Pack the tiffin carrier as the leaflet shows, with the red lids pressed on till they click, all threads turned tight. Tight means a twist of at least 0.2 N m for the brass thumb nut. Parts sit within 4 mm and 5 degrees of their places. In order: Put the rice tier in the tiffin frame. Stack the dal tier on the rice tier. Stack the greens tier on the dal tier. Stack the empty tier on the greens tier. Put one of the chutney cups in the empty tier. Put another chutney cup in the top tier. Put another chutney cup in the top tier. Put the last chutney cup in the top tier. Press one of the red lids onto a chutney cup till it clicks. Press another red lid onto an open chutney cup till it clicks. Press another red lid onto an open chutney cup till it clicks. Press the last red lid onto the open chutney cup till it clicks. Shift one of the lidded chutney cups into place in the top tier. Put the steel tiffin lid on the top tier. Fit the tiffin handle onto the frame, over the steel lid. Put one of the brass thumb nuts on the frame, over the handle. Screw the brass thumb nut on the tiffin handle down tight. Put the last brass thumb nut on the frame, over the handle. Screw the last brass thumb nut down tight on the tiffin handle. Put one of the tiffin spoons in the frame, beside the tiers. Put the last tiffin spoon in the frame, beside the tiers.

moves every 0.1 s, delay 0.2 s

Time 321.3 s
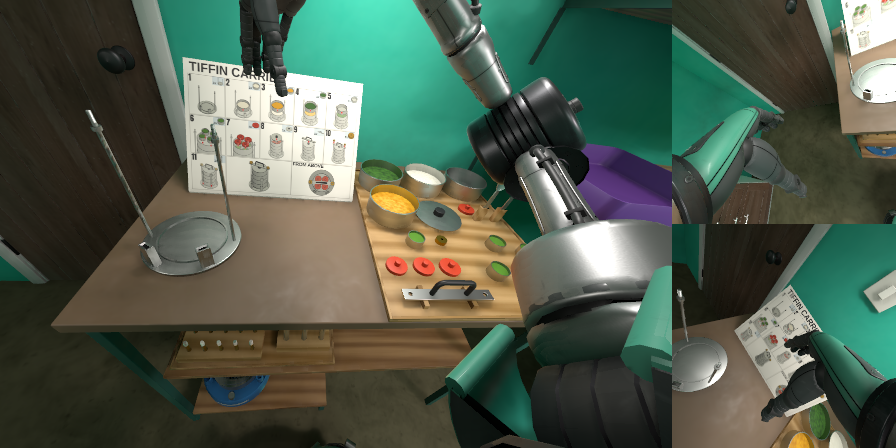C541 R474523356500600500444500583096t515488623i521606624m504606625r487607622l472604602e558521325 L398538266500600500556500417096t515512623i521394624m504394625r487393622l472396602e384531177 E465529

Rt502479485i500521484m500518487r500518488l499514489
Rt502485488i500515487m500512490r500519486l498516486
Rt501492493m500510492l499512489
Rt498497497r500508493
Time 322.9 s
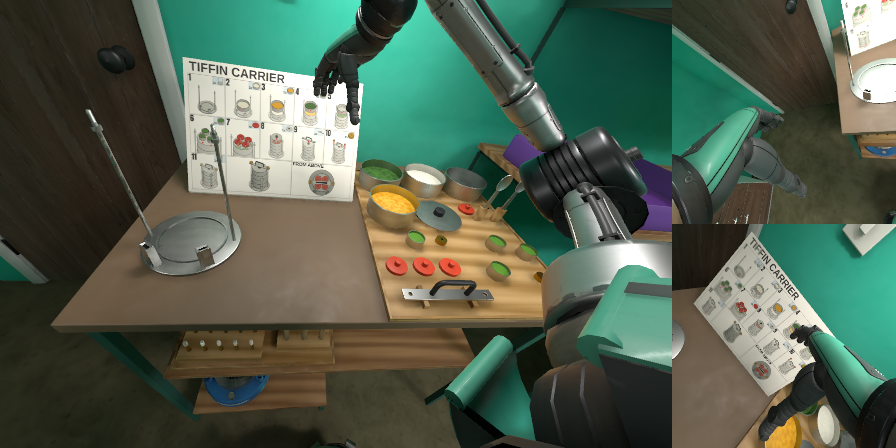C541 R505536374500600500457500590096t515471613i521624612m504625612r487626608l471621588e580530319 L398538266500600500556500417096t515512623i521394624m504394625r487393622l472396602e384531177 E465529

R544520526500507500500
R544519525500506500500
R544520525500506500500
R544520525500506500500
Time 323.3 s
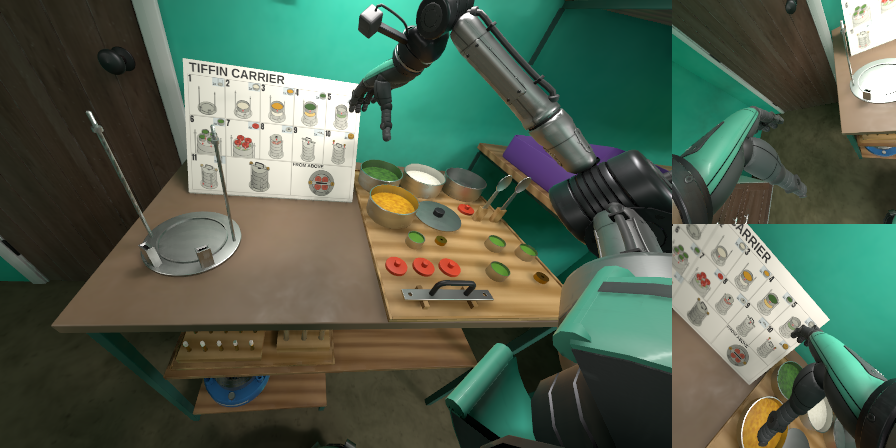C541 R524545386500600500466500594096t515468611i521625611m504626612r487626608l471621588e590533313 L398538266500600500556500417096t515512623i521394624m504394625r487393622l472396602e384531177 E465529

R544520526500506499500
R545521526501507499500
R544521525501507500500
R544521525500506500500
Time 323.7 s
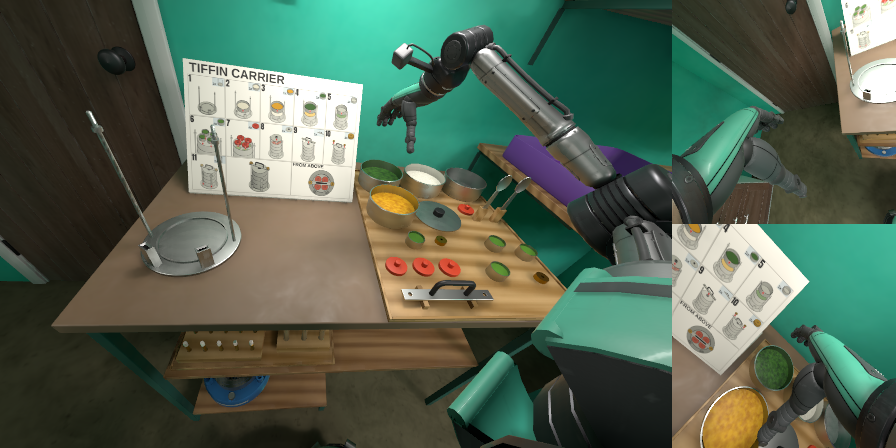C541 R543554397500600499474500597096t515468611i521625611m504626612r487626608l470622588e596534309 L398538266500600500556500417096t515512623i521394624m504394625r487393622l472396602e384531177 E465529

R543522525500506500500
R543523525501506500500
R541523524501506500500
R538523522501506499500
